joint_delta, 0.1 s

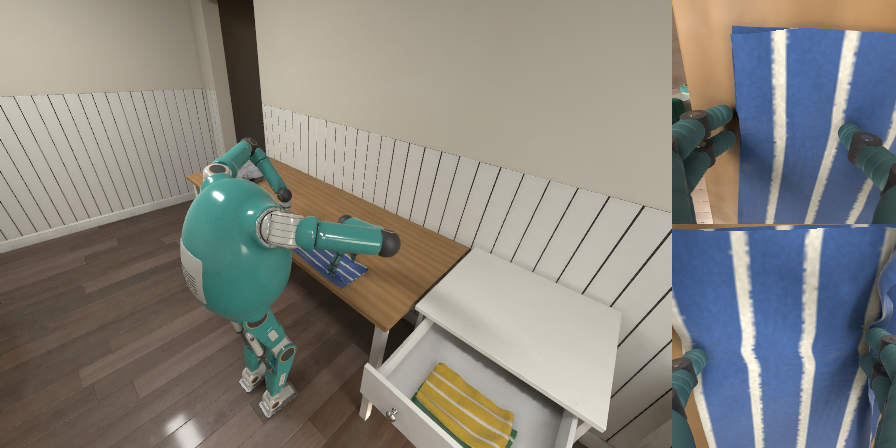R joints 70 57 -81 116 73 -75 -105, 363 -174 816, -1 -1 -100, -100 -1 1, 126, tips 0 -72 144, 12 72 146, -12 71 147. L joints 95 62 -117 126 -106 51 86, 321 207 816, -1 0 -100, 100 1 -1, 85, tips 0 54 145, 12 -49 147, -12 -48 146. Torso joints 488. Base. Camera -398 -843 1666, 62 59 -52, 71 -70 5

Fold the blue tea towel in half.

R498501498507493500507499t500498501i500500501m500503500 L498501499499506499494498t500497500i500500501m500499500
